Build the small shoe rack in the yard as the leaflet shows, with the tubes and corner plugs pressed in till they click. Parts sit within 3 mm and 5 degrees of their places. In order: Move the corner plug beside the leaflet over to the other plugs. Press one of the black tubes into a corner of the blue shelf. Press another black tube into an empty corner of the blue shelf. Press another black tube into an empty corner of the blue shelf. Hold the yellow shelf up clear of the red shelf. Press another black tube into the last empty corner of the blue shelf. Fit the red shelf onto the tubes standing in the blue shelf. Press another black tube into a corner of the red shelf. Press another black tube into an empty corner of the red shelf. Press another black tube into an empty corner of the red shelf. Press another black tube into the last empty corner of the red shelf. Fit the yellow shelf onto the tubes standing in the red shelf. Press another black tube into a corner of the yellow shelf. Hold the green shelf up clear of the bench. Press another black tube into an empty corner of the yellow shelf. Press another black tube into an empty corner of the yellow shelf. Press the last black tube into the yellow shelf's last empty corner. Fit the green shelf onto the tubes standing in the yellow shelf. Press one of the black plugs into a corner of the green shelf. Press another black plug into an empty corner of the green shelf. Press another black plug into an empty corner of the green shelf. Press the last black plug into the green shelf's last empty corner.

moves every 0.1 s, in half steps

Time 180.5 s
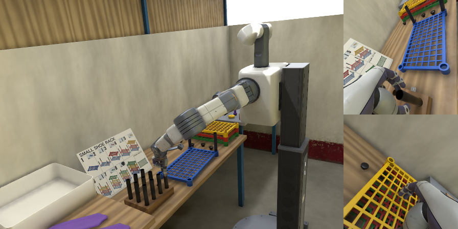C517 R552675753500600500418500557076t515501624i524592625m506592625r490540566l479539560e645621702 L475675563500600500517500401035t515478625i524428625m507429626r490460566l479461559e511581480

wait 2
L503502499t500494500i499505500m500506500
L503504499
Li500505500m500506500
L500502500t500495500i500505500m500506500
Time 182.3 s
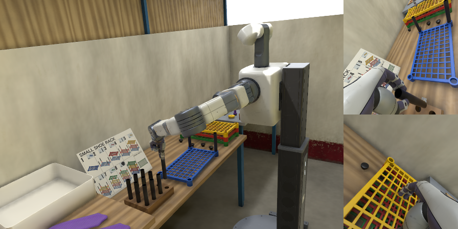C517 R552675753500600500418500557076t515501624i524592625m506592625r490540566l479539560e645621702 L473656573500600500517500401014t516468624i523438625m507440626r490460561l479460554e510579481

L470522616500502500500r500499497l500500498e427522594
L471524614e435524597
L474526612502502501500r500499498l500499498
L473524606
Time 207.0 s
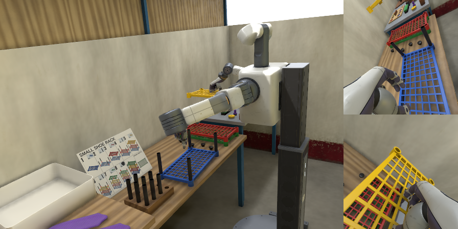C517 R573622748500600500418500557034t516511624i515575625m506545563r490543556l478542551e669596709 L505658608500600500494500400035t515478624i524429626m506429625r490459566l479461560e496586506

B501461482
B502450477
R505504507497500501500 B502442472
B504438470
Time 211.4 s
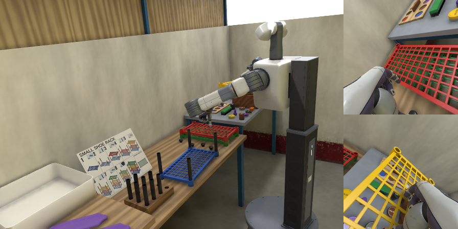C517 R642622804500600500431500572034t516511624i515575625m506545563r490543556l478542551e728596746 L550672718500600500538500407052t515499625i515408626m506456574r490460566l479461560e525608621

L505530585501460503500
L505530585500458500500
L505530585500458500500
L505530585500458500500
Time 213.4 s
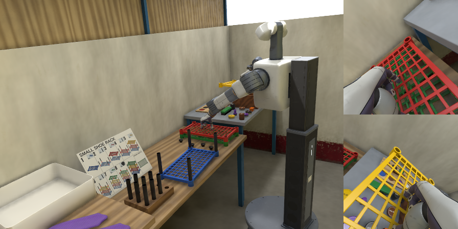C517 R643622804500600500431500572034t516511624i515575625m506545563r490543556l478542551e728596746 L552693754500600500582500443053t515499625i515407626m506456574r490460566l479461560e560619661

L501532498
L500520500
L500508500
hold
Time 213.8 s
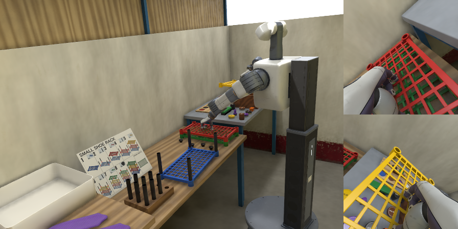C517 R642622804500600500431500572034t516511624i515575625m506545563r490543556l478542551e728596746 L552697754500600500582500443053t515499625i515407626m506456574r490460566l479461560e562621661

hold
Lt500497500i500504500
L500498500
Lt500497500i500504500
L500500500t500497500i500504500
Lt500497500i500504500
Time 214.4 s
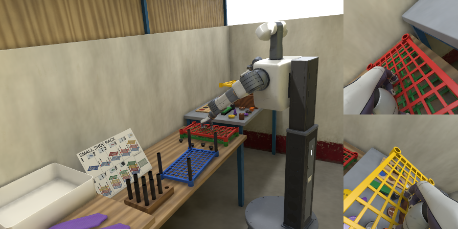C517 R642622804500600500431500572034t516511624i515575625m506545563r490543556l478542551e728596746 L552697754500600500582500443047t515496625i515412626m506456574r490460566l479461560e562621661

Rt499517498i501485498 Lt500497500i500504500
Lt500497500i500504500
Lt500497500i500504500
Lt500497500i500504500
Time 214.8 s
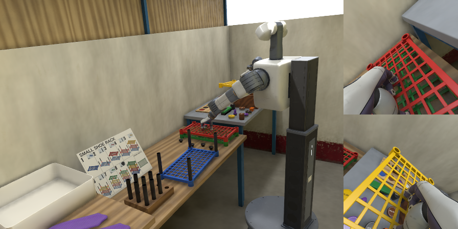C517 R642622804500600500431500572034t514511624i515575625m506545563r490543556l478542551e728596746 L552697754500600500582500443040t515492625i515418626m506456574r490460566l479461560e562621661

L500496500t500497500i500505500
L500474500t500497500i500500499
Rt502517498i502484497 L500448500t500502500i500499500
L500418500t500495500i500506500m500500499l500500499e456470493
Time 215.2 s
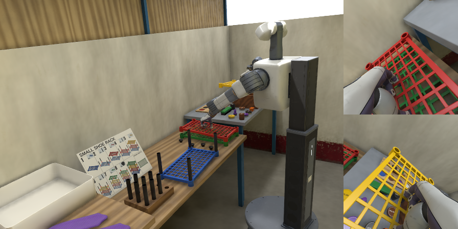C517 R642622804500600499431500572034t514511624i515575625m506545563r490543556l478542551e728596746 L552691754500600500582500443040t515492625i515418625m506456574r490460566l479461560e560620660

L498400499t500489499i501514499m500500497r500500497l500500497e452462493
L500384500t501482498i502519497e453456496
L500378500t501482498m500500497r500500497e459454498
L500378500t501480498i501516498m500500497r500500497l501500498e465452499
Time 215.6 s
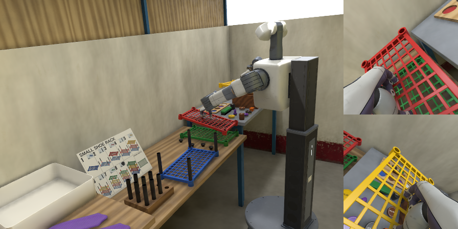C517 R642622804500600499431500572033t515511624i516574625m506545563r490543556l478542551e728596746 L552669754500600500582501443036t515491625i516424624m506456571r490460563l479461557e551612659

L500384500i501514498m500500497l501499498e470452501
L500402500t501481498m500500497r500500497l501499498
L500430500m500500497r500500497l500500498
L501462498
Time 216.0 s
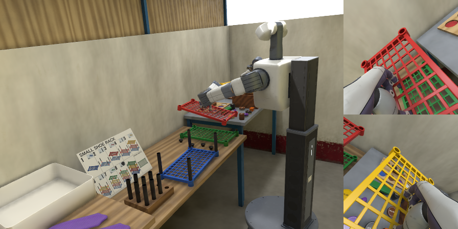C517 R642622804500600500431500572033t515511624i516574625m506545563r490543556l478542551e728596746 L552653754500600500582500443036t515491625i515424625m506456567r490460560l479460554e546604660

L500484500m500500497r500499497l500500498
hold
Lt502481498m500500497l500499498
hold
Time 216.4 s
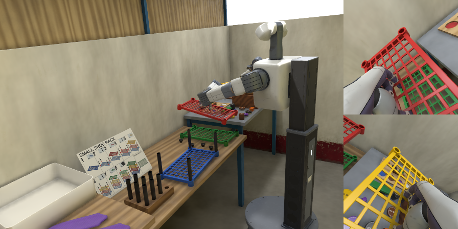C517 R642622804500600500431500572033t515511624i516574625m506545563r490543556l478542551e728596746 L552651754500600500582500443036t515491625i515424625m506456564r490459557l479460552e546603660

Lm500499498r499499499l500499499 B500502503
B499507514
B497514529
B495522544
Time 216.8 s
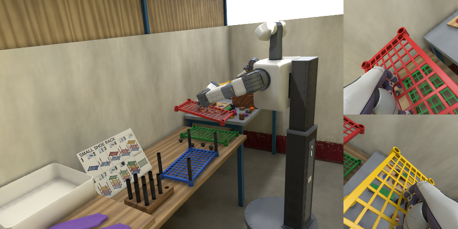C517 R631623800499600499427500568033t515511624i516574625m506545563r490543556l478542551e721596746 L543651746499600500585500448036t516491625i515424625m506455562r490458556l478459551e543603653

Rt502517499i501485498 B494528555
B495533564
B497537571
B498538574
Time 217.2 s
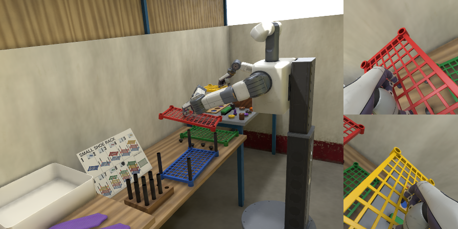C517 R588622780500600499415500553034t516511624i515575625m506545563r490543556l478542551e690596746 L513651710500600500594500465036t516491625i515424624m506455562r490458556l478459551e532603622

B500538574
B502536569
B504532563
B504526552
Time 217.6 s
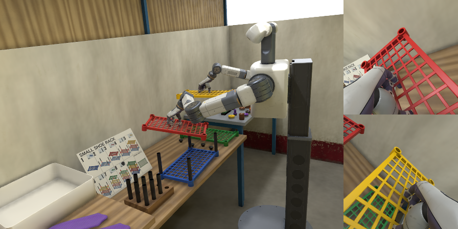C517 R548622754500600500407500535034t516511624i515575625m506545563r490543556l478542551e654596740 L487651670500600500599500484036t516491625i515424624m506455562r490458556l478459551e524603586

B504519539
B503512524
B501504510
hold
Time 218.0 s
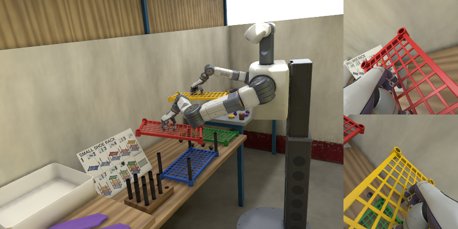C517 R536622744500600500404501530034t516511624i515575625m506545563r490543556l478542551e639596736 L481651657500600500600500490036t516491625i515424624m506455562r490458556l478459551e522603572

hold
hold
hold
L500498497500502500500
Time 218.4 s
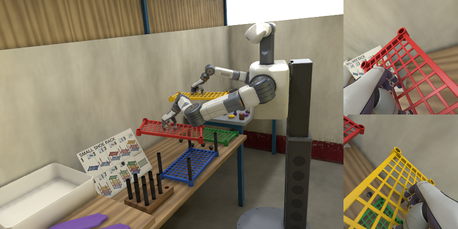C517 R536622745500600499405500530034t516511624i515575625m506545563r490543556l478542551e639596737 L481651658500600500599500490036t516491625i515424625m506455562r490458556l478459551e522603573

L507494496500508500500
L514488495499518499500
L520482489497528497500
L524478485496536498500
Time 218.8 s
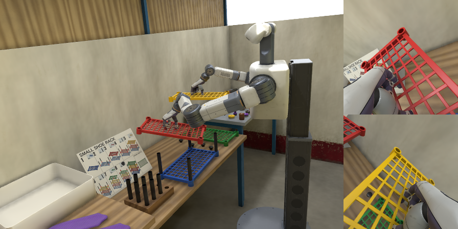C517 R537622746500600499405500530034t516511624i515575625m506545563r490543556l478542551e639596736 L484649657501600499597499477036t516491625i515424624m506455562r490458556l478459551e521603569

L526476481496542498500t500481498r500499499l500499500
L527476482496542498500
L529476484497542497500
L529476484496542496500e488484459
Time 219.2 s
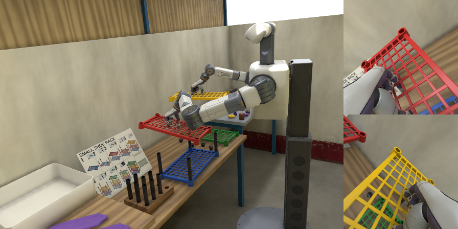C517 R536622745500600499405500530034t516511624i515575625m506545563r490543556l478542551e639596736 L490645653501600496587497451036t515491625i515424624m506455562r490457556l478458551e519602561

L529476484496544496500e488480462
L527476482494544497500
L527480482496542498500
L526480484497542497500
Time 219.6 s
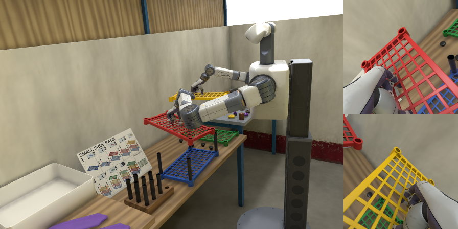C517 R536622745500600499405500530034t516511624i515575625m506545563r490543556l478542551e639596736 L495641650500600492569494428036t515491625i515424624m506455562r490457556l478458551e517599553

L527484485497542497500
L524490485494542497500
L524498488494542497500
L522504488496542496500
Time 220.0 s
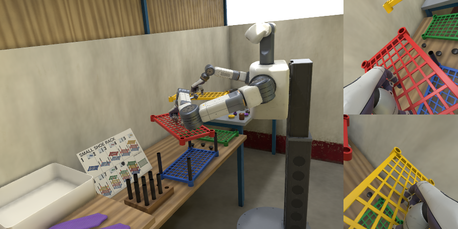C517 R536622745500600499405500530034t516511624i515575625m506545563r490543556l478542551e639596736 L499639647499599489546491412036t515491625i515424624m506455562r490457556l478458551e516597549

L522512488497542497500
Rt500517498 L519516488497542497500
L517522489496542498500
L516528490494542497500e500500494
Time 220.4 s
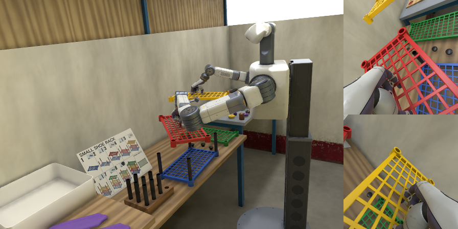C517 R536622745500600499405500530034t515511624i515575625m506545563r490543556l478542551e639596736 L503643645498599487519488403036t515491625i515424624m506455562r490457556l478458551e516598546

L517532492494544497500
L516532490496544498500
L519532491497542497500
L520530489497542497500
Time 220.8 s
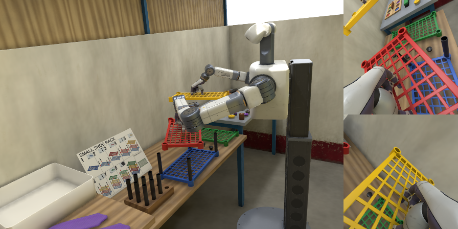C517 R536622745500600499405500530034t515511624i515575625m506545563r490543556l478542551e639596736 L506649643495599486494485401036t515491625i515424624m506455562r490457556l478458551e517600546

L522528488496542498500
L523526486496542498500
L524526485494542497500
L524522485494540497500
